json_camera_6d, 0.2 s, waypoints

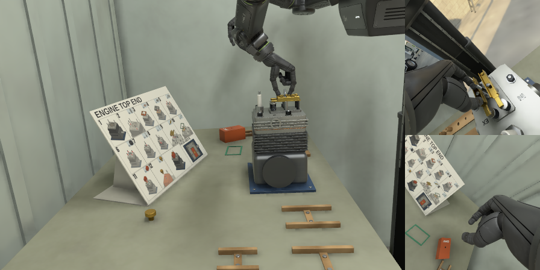R 130 -343 1319, 8 96 27, -99 5 11, 10, tips 12 23 104, 13 55 106, 6 37 62, -9 34 55, -18 33 50. L 237 -124 1036, 8 96 27, -99 5 12, 9, tips 12 -24 104, 13 -55 106, 5 -37 62, -8 -33 56, -18 -33 50. Base. Camera 1184, -8 -96 -27
{"right": {"position": [0.130, -0.343, 1.319], "rotation": [-0.089, 0.278, -0.956, -0.993, 0.050, 0.108], "gripper": 0.010, "thumb": [0.012, 0.023, 0.104], "index": [0.013, 0.055, 0.106], "middle": [0.006, 0.037, 0.062], "ring": [-0.009, 0.034, 0.055], "little": [-0.018, 0.033, 0.050]}, "left": {"position": [0.237, -0.124, 1.036], "rotation": [-0.104, 0.281, -0.954, -0.991, 0.051, 0.123], "gripper": 0.009, "thumb": [0.012, -0.024, 0.104], "index": [0.013, -0.055, 0.106], "middle": [0.005, -0.037, 0.062], "ring": [-0.008, -0.033, 0.056], "little": [-0.018, -0.033, 0.050]}, "base": [0.000, 0.000, 0.000]}

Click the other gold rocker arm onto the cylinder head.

{"right": {"position": [0.131, -0.343, 1.319], "rotation": [-0.089, 0.278, -0.956, -0.993, 0.050, 0.108], "gripper": 0.010, "thumb": [0.012, 0.024, 0.104], "index": [0.013, 0.055, 0.106], "middle": [0.006, 0.037, 0.062], "ring": [-0.009, 0.034, 0.055], "little": [-0.018, 0.033, 0.050]}, "left": {"position": [0.238, -0.117, 1.038], "rotation": [-0.104, 0.281, -0.954, -0.991, 0.049, 0.123], "gripper": 0.009, "thumb": [0.012, -0.024, 0.104], "index": [0.012, -0.055, 0.105], "middle": [0.005, -0.037, 0.062], "ring": [-0.008, -0.033, 0.055], "little": [-0.017, -0.033, 0.050]}, "base": [0.000, 0.000, 0.000]}
